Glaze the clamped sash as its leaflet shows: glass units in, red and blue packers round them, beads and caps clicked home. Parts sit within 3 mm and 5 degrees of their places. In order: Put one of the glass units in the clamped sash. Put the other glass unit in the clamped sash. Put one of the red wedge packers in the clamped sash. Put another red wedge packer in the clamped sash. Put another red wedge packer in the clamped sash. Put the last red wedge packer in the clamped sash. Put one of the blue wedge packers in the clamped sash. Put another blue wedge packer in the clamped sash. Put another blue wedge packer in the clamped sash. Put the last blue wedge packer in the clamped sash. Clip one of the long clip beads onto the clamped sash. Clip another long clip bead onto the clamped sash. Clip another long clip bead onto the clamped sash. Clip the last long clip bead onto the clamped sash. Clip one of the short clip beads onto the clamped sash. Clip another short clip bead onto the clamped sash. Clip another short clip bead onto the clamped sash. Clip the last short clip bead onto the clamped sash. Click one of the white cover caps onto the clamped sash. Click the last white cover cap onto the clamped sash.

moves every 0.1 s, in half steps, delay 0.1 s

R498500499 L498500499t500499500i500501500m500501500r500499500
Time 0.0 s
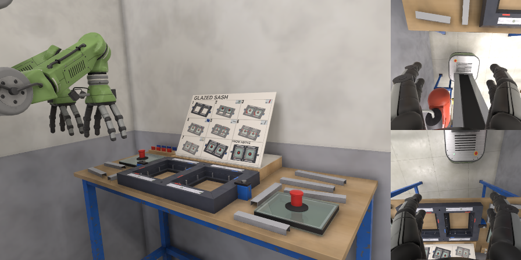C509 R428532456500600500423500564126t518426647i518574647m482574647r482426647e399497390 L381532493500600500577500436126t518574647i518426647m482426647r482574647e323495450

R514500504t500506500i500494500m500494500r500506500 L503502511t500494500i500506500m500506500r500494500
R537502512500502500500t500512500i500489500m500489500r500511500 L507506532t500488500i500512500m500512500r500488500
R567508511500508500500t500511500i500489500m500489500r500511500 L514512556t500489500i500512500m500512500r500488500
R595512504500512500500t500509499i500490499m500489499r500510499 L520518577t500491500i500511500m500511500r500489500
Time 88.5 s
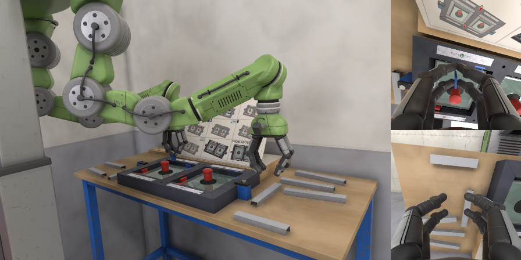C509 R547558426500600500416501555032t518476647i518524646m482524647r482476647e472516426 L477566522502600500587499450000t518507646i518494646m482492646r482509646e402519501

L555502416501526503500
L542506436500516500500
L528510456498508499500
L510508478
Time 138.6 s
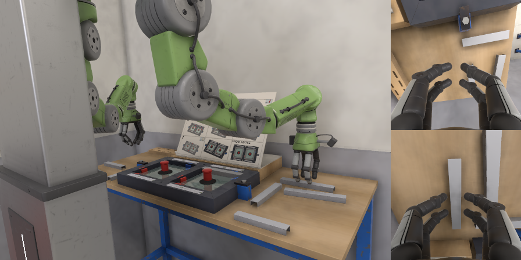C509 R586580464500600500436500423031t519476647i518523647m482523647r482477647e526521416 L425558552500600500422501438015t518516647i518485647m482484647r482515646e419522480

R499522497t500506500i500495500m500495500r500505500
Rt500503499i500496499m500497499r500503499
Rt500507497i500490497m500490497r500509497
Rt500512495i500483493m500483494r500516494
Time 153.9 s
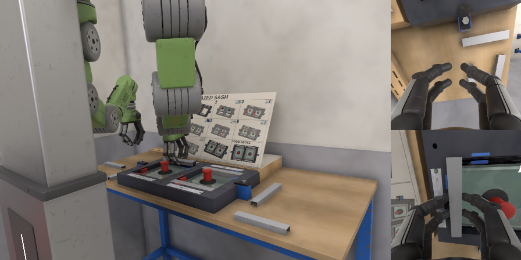C509 R478574521512599507436513424019t518482646i518517646m482517646r482482646e483521441 L425558553501600500422501438015t518516647i518485647m482484647r482515646e419523481

R501498498506500506500
R501498498t500510496i500487495m500487495r500514495
R501498498t500503499i500495499m500496499r500505499
Rt500499500i500501500m500501500r500499500
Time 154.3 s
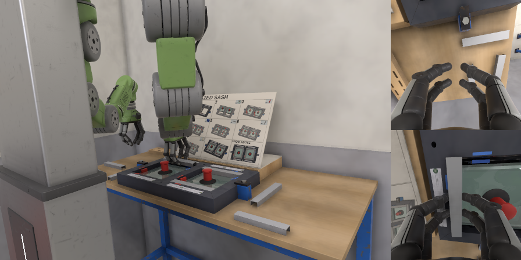C509 R479574521508599510436513424019t518482646i518517646m482517646r482482646e484523439 L425558552500600500422501438015t518516647i518485647m482484647r482515646e419523481

Ri500501500m500501500r500499500
Rt500498500i500501500m500501500r500498500
Rt500498500i500502500m500502500r500498500
Rt500497500i500502500m500502500r500497500
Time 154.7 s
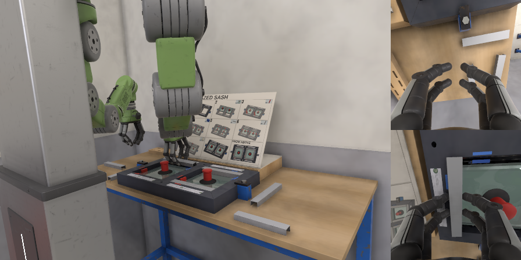C509 R479574521508599510436513424024t518480646i518520647m482520646r482480646e484523439 L425558553500600500422501438015t518516647i518485647m482484647r482515646e419523481

hold
Ri500502500m500502500
Rt500499500i500502500m500502500r500499500
R501498498499500502500t500502500i500497500m500498500r500502500
R503490499491500508500t500504500i500495500m500495500r500505500
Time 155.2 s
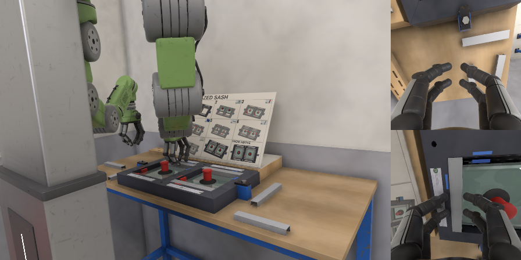C509 R478574521508599510436513424029t518477646i518522647m482522646r482478646e484523439 L425558553500600500422501438015t518516647i518485647m482484647r482515646e419523481

R502482501482500515500t500504500
R502484501486500513500t500504500i500495500m500495500r500505500
Rt500504500i500495500m500495500r500505500
Rt500504500i500495500m500495500r500505500
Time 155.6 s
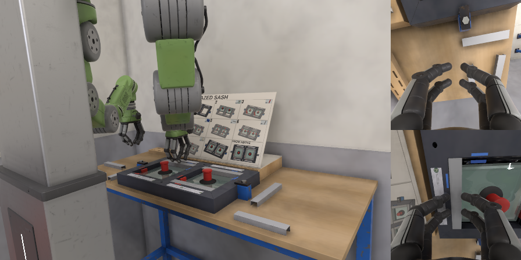C509 R479571522500600501435501424020t518482646i518517647m482517646r482482646e486518444 L425558553500600500422501438015t518516647i518485647m482484647r482515646e419523480

Rt500504500i500495500m500495500r500505500
Rt500504500i500495500m500495500r500505500
Rt500504500i500495500m500495500r500505500
Rt500504500i500495500m500495500r500505500
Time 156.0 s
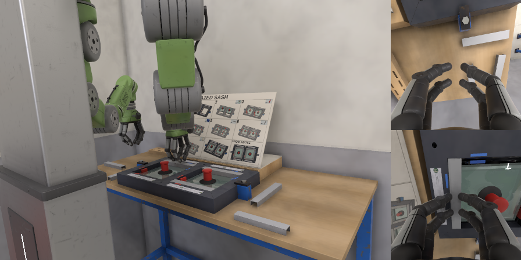C509 R479571522500600501435501424009t518487646i518511647m482512647r482488647e486518445 L425558553501600500422501438015t518516647i518485647m482484647r482515646e419523480

Rt500504500i500495500m500495500r500505500
R500500496t500504500i500496500m500495500r500505500
Rt500504500i500497500
R500500496t500501500i500498499m500498499r500502499
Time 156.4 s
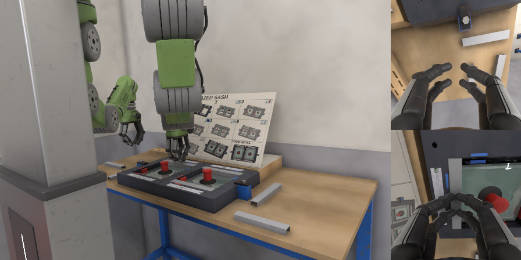C509 R479572522500600501435501424000t518492646i518506647m482507647r482493647e486518444 L425558553500600500422501438015t518516647i518485647m482484647r482515646e419523480

R499500497t500505498i500491496m500492496r500508496
R499504497t500504498i500492497m500493497r500508497
R499508497
R499512497
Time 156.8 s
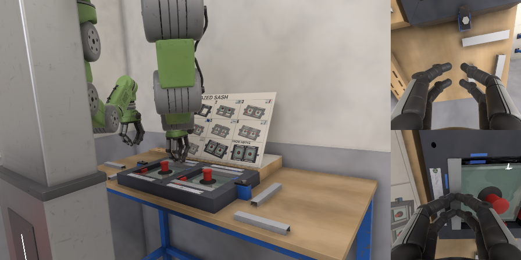C509 R478572521500600501435501424000t518493647i518505647m482506647r482494647e486518444 L425558553500600500422501438015t518516647i518485647m482484647r482515646e419523480

R499514497
R500520496t500503498i500494497r500506497
R500526496
R500528496t500508496i500488494m500487494r500512494
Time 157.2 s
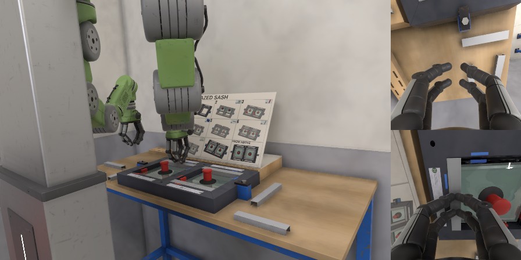C509 R478573521500600502435501424000t518492646i518505646m482506647r482494647e486519444 L425557552501600500422501438015t518516647i518485647m482484647r482515646e419523481

Rt500513494i500481490m500480490r500520490
Rt500514494i500480490m500479490r500521490
Rm500479490r500521490
R500526496
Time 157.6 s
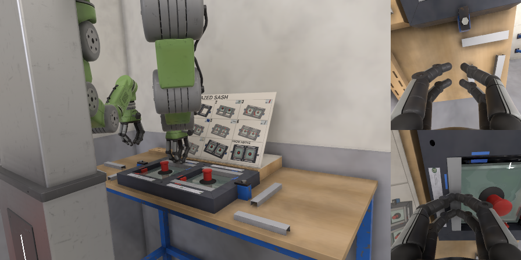C509 R478573522500600502435502424000t519493646i518504646m482506646r482495646e486519445 L425558552501600500422501438015t518516647i518485647m482484647r482515646e419523481

hold
hold
R500514496 L513512510499496502500t500505500i500495500m500495500r500506500
R500502496 L526528520499492502500t500508500i500491500m500492500r500509500e510512515
R500490496 L540540528500488500500i500492500e515512518
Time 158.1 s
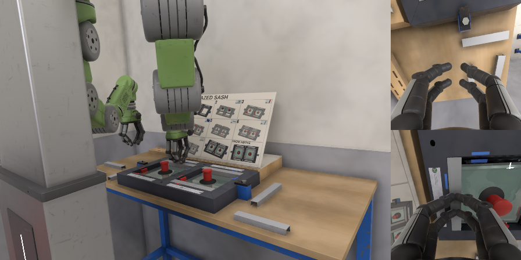C509 R478573522500600502435502424000t519493646i518504646m482505646r482495646e486519445 L426558553500600500422500437017t518517647i518484647m482484647r482516646e419523481

R504482493r500520490 L548548528501482498500
R520482477500502500500t500506496i500490494m500489493r500511493 L553550528503480499500m500498500
R543490458500506500500t500493499i500507499m500506498r500494498 L551548527503480499500
R565496443500514500500t500484501i500519501m500517500r500483500 L544540523503484499500
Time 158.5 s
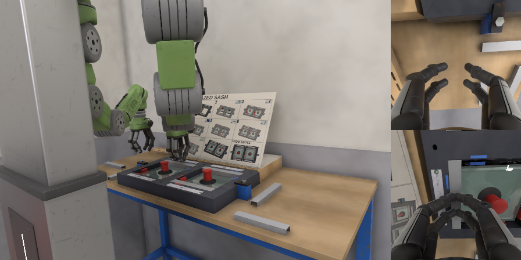C509 R480571520500600501435501424000t519493646i518504646m482505647r482495647e487519443 L436569560500600499430499428032t518524647i518476647m482477647r482524646e423527487

R581500432500520500500t500484501i500519501m500518501r500482501 L534530517503490499500
R590500425499528502500 L518514508
R592500421497534501500t500496500
R592500421498542499500 L499498497
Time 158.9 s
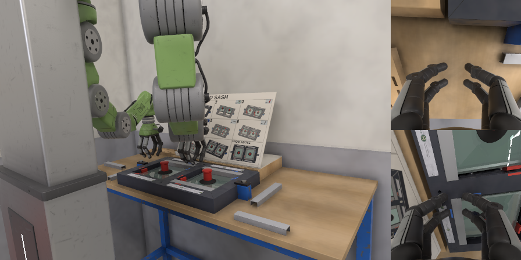C509 R497571507499600502425501434029t519477647i518521646m482522646r482478647e493525430 L443576564499600499436499423032t518524647i518476647m482476647r482524646e426530491

R592500421498548499500
R594500421498554499500i500501500
R594500421497556501500
R594500421497556501500
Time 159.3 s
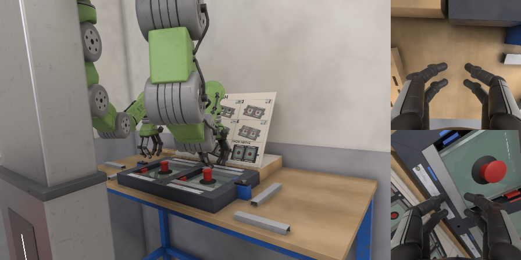C509 R516571491500600502407500464032t519476647i518523646m482524647r482476647e499529417 L443576564500600500436500423032t518524647i518476647m482476647r482524646e425530491

R596500422498558499500
R598500427498558499500
R601500434498556499500
R608500442497556501500
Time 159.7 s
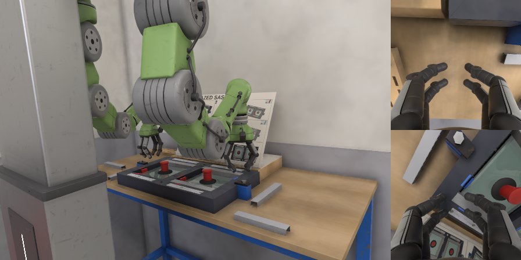C509 R537570475499600502400499505033t519476647i518524646m482524647r482476647e503531409 L443576564500600500436500423032t518524647i518476647m482476647r482524646e425530491

R613500452498554499500
R615500461498550499500
R617500466498544499500e559484518
R619498470499536497500
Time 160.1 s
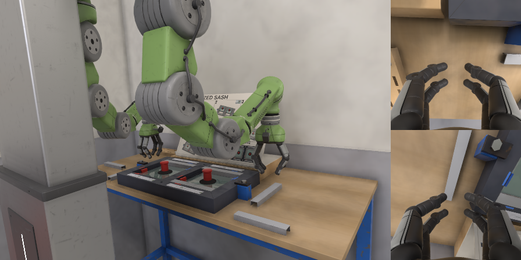C509 R561571465499600501410498543033t519476647i518524646m482524647r482476647e512531410 L443576564500600500436500423032t518524647i518476647m482476647r482524646e425530491

R617498473499530497500
R610502474499522497500
R599506477499514497500
R570518483501508498500
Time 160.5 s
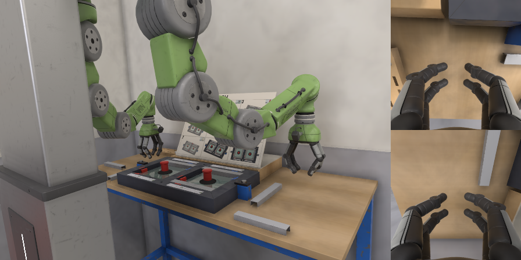C509 R586571460499600500422499562033t519476647i518524646m482524647r482476647e526526414 L443576564500600500436500423032t518524647i518476647m482476647r482524646e425530491

R542528492
R516522496
R504506498
hold
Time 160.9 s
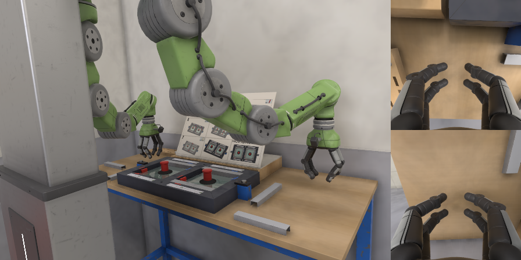C509 R596576458499600501424499565033t519476647i518524646m482524647r482476647e533525415 L443576564500600500436500423032t518524647i518476647m482476647r482524646e425530491

hold
hold
hold
B497502500
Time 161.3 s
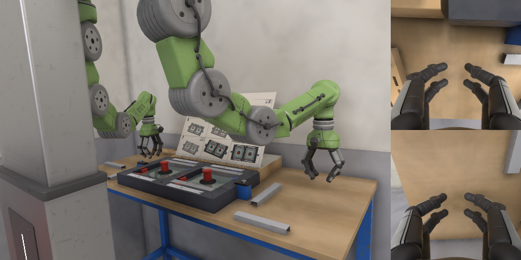C509 R596576457499600501424499565033t519476647i518524646m482524647r482476647e533525415 L443576564500600500436500423032t518524647i518476647m482476647r482524646e425530491

B490509500
R497496498 B479520500
B469529500
B461536500
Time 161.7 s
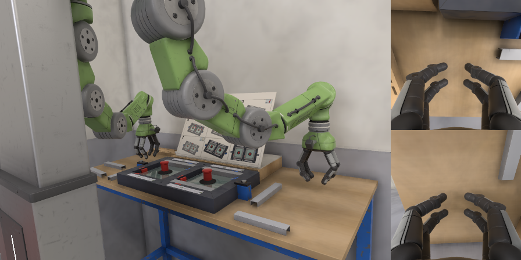C509 R590577456499600501424498565033t519476647i518524646m482524647r482476647e527526414 L436576563499600500436500423032t518524647i518476647m482476647r482524646e419530490

B457539500
B457539500
L504500500 B461536500
B468530500
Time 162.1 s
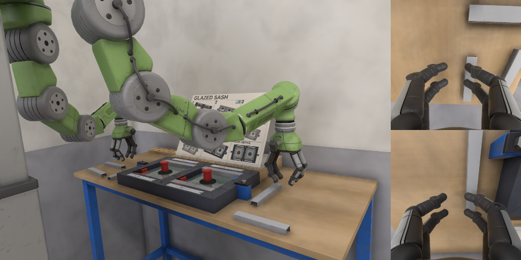C509 R563575453500600501424499565033t519476647i518524646m482524647r482476647e503526411 L409576560500600500436501423032t518524647i518476647m482476647r482524646e396530487

B477521500
B488510500
hold
hold
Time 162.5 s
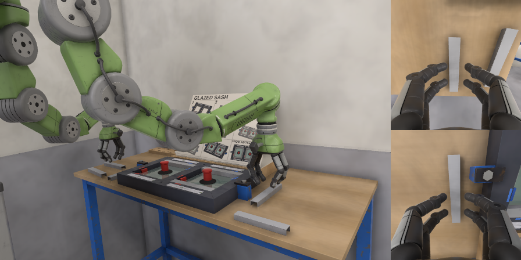C509 R552575452500600501424500565033t519476647i518524646m482524647r482476647e489525410 L398576559500600500436500423032t518524647i518476647m482476647r482524646e382530485

hold
hold
hold
hold
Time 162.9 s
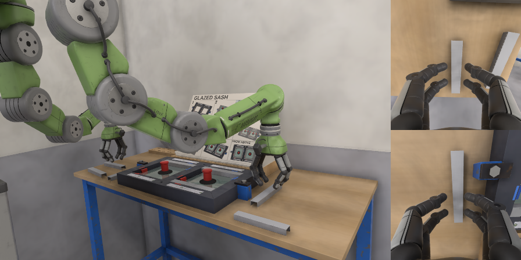C509 R554576452499600501424499565033t519476647i518524646m482524647r482476647e490525409 L400576559500600500436500423032t518524647i518476647m482476647r482524646e382530485

hold
hold
hold
R501502498
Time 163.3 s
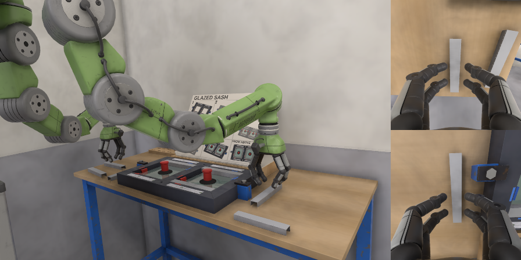C509 R553576452500600501424499565033t519476647i518524646m482524647r482476647e489525409 L399576559500600500436500423032t518524647i518476647m482476647r482524646e382530485

R497512501
R496522502498500499500
R498526503
R499526502t500503500i500497500m500497500r500503500
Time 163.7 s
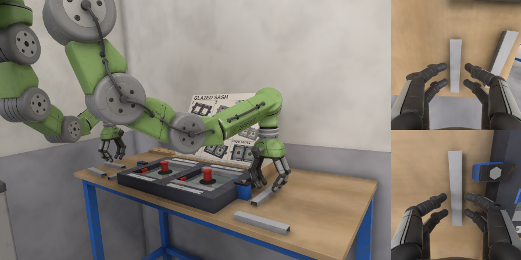C509 R553580452500600500424500565033t519476647i518524646m482524647r482476647e489526410 L399576559500600500436500423032t518524647i518476647m482476647r482524646e382530485

R500524500t500505500i500495500m500495500r500505500
R498516499t500505500m500495500r500505500
R498508499t500505500i500495500m500495500r500505500
Rt500503499i500496499m500496499r500504499
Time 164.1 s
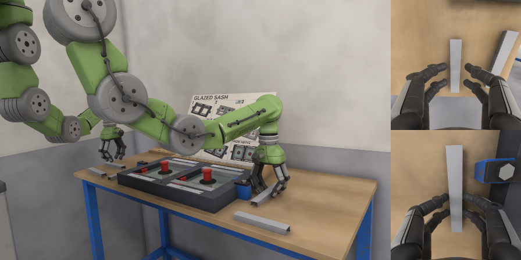C509 R553584453500600500424500565024t519481647i518520646m482520647r482480647e489527410 L400576559500600500436500423032t518524647i518476647m482476647r482524646e382530485

Rt500507497i500489496m500489496r500511496
Rt500512495i500482493m500482493r500518493
Rt500513495i500481492m500481492r500519492
R499498497i500482493
hold
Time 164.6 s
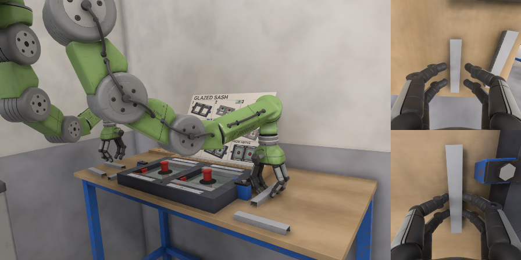C509 R553584453500600500424500565019t519483646i518517646m482517646r482483646e489527410 L400576559500600500436500423032t518524647i518476647m482476647r482524646e382530485

hold
hold
R497496498
hold
R498498499
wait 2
R498490499
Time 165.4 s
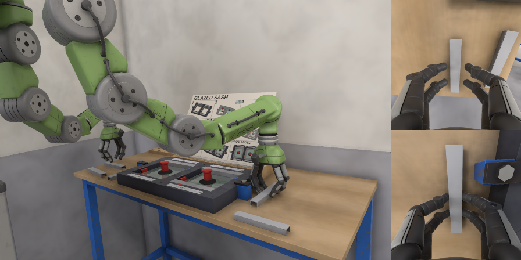C509 R553584453500600500424500565019t519483646i518517646m482517646r482483646e489528410 L400576559500600500436500423032t518524647i518476647m482476647r482524646e382530485

R498478499
R496458500
R490438501500498500500
R469422510500492500500
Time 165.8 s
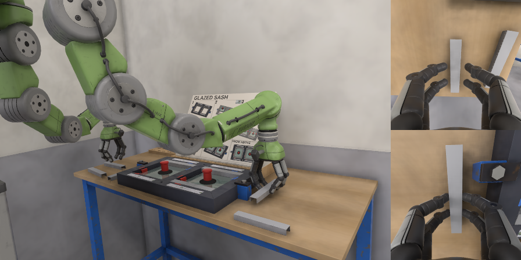C509 R552580453500600500424500565019t519483646i518517646m482517646r482483646e489527410 L400576559500600500436500423032t518524647i518476647m482476647r482524646e382530485

R444420521500484500500
R417438531500470500500
R398464540500456500500
R387484543500448500500
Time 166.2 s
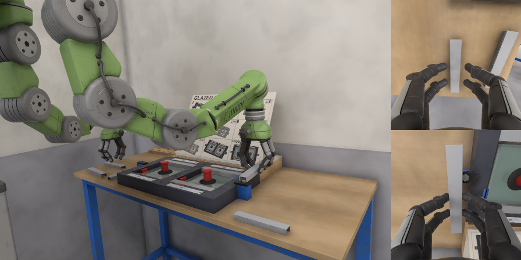C509 R542564457501600501416500555019t519483646i518517646m482517646r482483646e483524410 L400576559500600500436500423032t518524647i518476647m482476647r482524646e382530485

R384494544501444503500e442496496 Le501502503
R384500544501442503500e446492494 Le501504503
R386500545502442501500e450494494 Le501504503
R385500542502442501500
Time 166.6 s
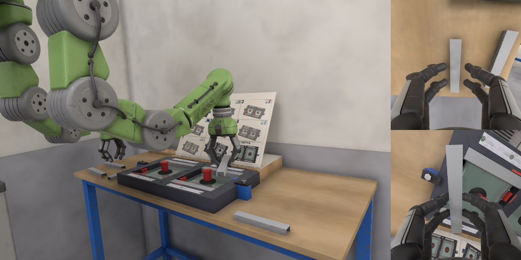C509 R517562467501600502402501518019t519483646i518517646m482517646r482483646e470524409 L399576559500600500436500423032t518524647i518476647m482476647r482524646e382530485

R385500542502442501500
R387500543501444503500
R387500543502444504500
R387498543502444504500
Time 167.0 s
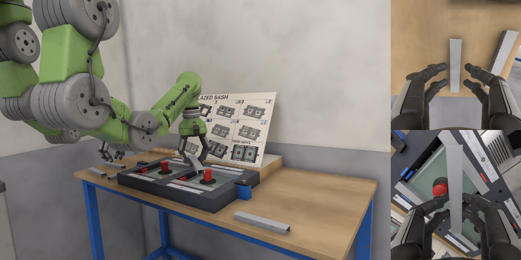C509 R493563476500600502403501475019t519483646i518517646m482517646r482483646e461524408 L399576559500600500436500423032t518524647i518476647m482476647r482524646e382531485

R387498543502444504500
R387500543502446504500
R388504541503448502500
R400514537502462501500
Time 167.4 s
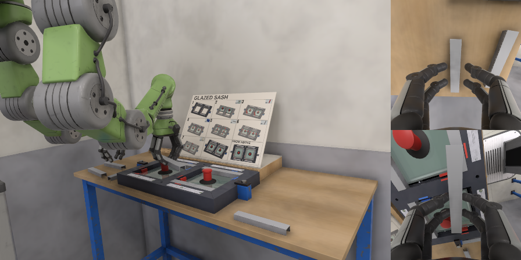C509 R468563485497600503421500438019t519483646i518517646m482517646r482483646e454523411 L399576559500600500436500423032t518524647i518476647m482476647r482524646e382531485

R417524531501476503500
R447532520
R473534507502496501500
R490522501
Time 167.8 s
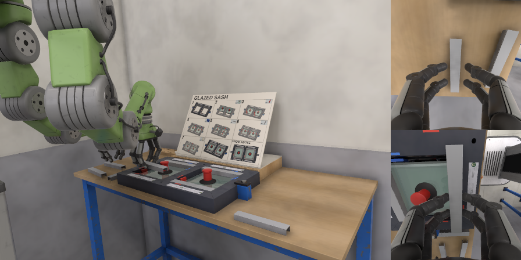C509 R450568492497600502435500424019t519483646i518517646m482517646r482483646e450524416 L399576559500600500436500423032t518524647i518476647m482476647r482524646e382531485

hold
hold
hold
hold
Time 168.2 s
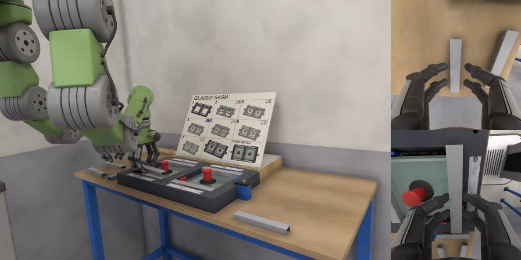C509 R449571493496600503436500423019t519483646i518517646m482517646r482483646e449526416 L399576559500600500436500423032t518524647i518476647m482476647r482524646e382531485

hold
R502500497
hold
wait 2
R504506500491500508500
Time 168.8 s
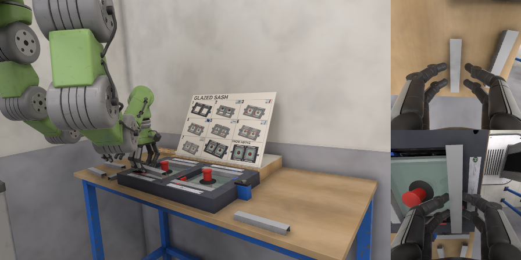C509 R449571493496600503436500423019t519483646i518517646m482517646r482483646e449526415 L399576559500600500436500423032t518524647i518476647m482476647r482524646e382531485

R505512503483500518500
R503512502488500514500
R503508499
R501504494500500500500
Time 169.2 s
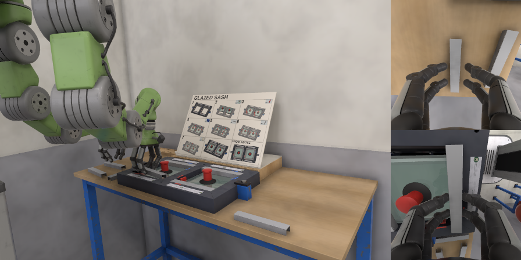C509 R450573493488599495436488424019t519483646i518517646m482517646r482483646e451524420 L399576559500600500436500423032t518524647i518476647m482476647r482524646e382531485

R502500492
R501498494496500495500
R499500497493498492500
R499500497
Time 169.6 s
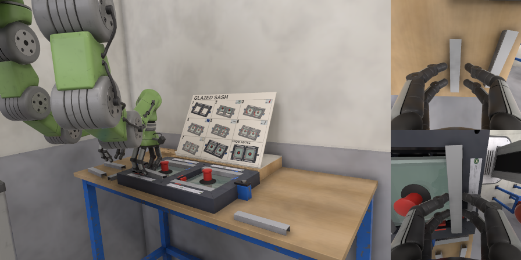C509 R450574493489599493436488424019t518483646i518517646m482517646r482483646e451524421 L399576559500600500436500423032t518524647i518476647m482476647r482524646e382531485

R499500497t500509496i500487495m500487495r500513495
Rt500503499i500495499m500495499r500505499
Rt500499500i500501500m500501500r500499500
Rt500499500m500501500r500499500
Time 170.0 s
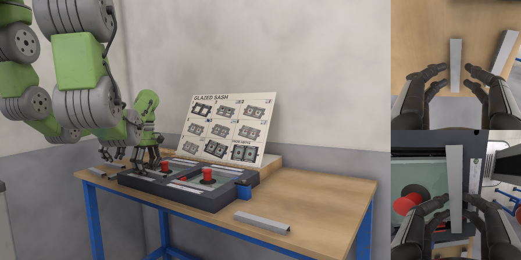C509 R450574493492599491436488424020t518482646i518517646m482517646r482482646e450523422 L399576559500600500436500423032t518524647i518476647m482476647r482524646e382531485

Rt500499500i500502500m500502500r500499500
Rt500498500i500502500m500502500r500498500
Rt500498500i500503500m500503500
Ri500503500
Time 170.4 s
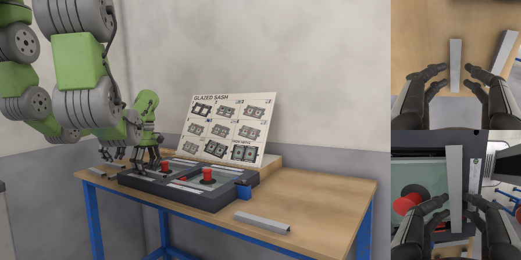C509 R450574493492599491436488424024t518480646i518519646m482520646r482480646e450523422 L399576559500600500436500423032t518524647i518476647m482476647r482524646e382531485

Ri500502500m500501500
R499498497r500499500
R499496497501500498500t500502500i500499500m500498500r500502500
R499490495509500492500t500504500i500496500m500496500r500504500
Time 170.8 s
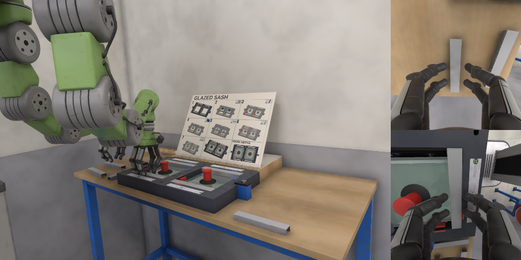C509 R450574492492599491436488424028t518478646i518522646m482522646r482479646e450523422 L399576559500600500436500423032t518524647i518476647m482476647r482524646e382531485

R497482494518500485500t500504500
R497486494514500487500t500504500m500496500r500504500
Rt500504500i500496500m500496500r500504500
R501498498t500504500m500496500r500504500
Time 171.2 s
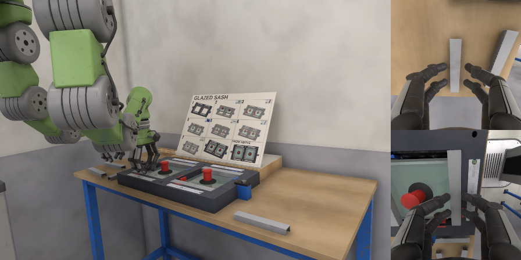C509 R450571492500600500436500423019t518483646i518518646m482517646r482483646e449525416 L399576559500600500436500423032t518524647i518476647m482476647r482524646e382531485

Rt500504500i500496500m500496500r500504500
Rt500504500i500496500m500496500r500504500
Rt500504500m500496500r500504500
Rt500504500i500496500m500496500r500504500
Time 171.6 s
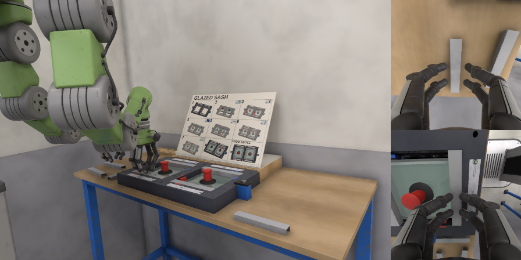C509 R450572492500600500436500423010t518489646i518514646m482513646r482488646e449525417 L399576559500600500436500423032t518524647i518476647m482476647r482524646e382531485

Rt500504500i500496500m500496500r500505500
Rt500504500m500496500r500505500
Rt500504500i500496500m500496500r500505500 L500512500
R501500498i500496500m500496500r500504500 L499530502t500498500i500501500m500501500r500499500
